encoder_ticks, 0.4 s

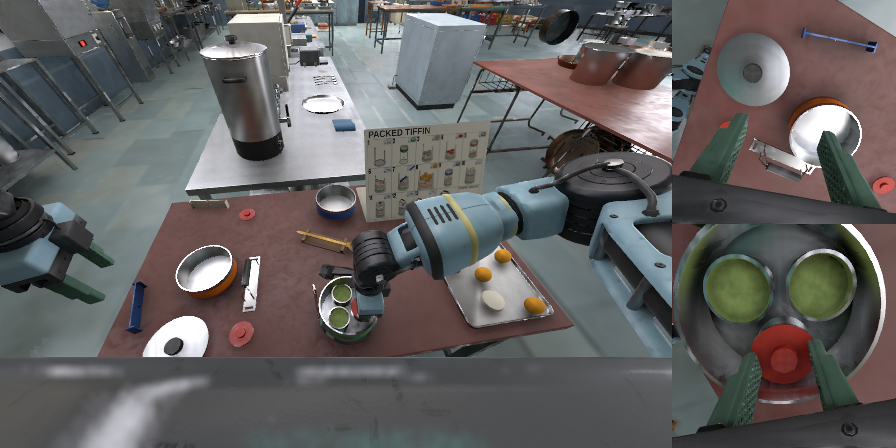R joints 103 21 -115 116 -104 68 6, 338 -64 59, 0 0 -100, 100 4 0, 42. L joints 125 89 -102 131 96 -96 -25, 310 400 247, 1 0 -100, 92 38 1, 60. Torso joints 489. Base. Head 0 49. Camera 130 0 589, 66 0 -75, 0 -100 0
3220,2291,738,3372,870,2820,2111,42,3475,3058,886,3540,3139,954,1763,60,489,0,0,2048,2048,2602

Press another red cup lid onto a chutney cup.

3251,2301,764,3396,908,2843,2109,42,3475,3059,886,3541,3139,954,1763,60,489,0,0,2048,2048,2601
